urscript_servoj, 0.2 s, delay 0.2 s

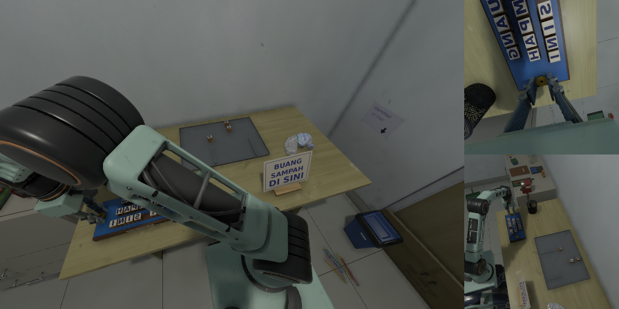R joints -61 41 0 81 0 57 150, 310 507 52, 0 1 -100, -100 -1 0, 25. Torso joints 220. Base. Camera -5 114 603, 63 -18 -76, -28 -96 0
servoj([-1.0671, 0.7223, -0.0036, 1.4165, 0.0073, 0.9981, 2.6171])
rq_move(209)
set_torso([0.220])
set_base([0.000, 0.000, 0.0000])

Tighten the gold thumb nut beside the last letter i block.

servoj([-1.1222, 0.7203, -0.0883, 1.4176, 0.0723, 1.0039, 2.9297])
rq_move(255)
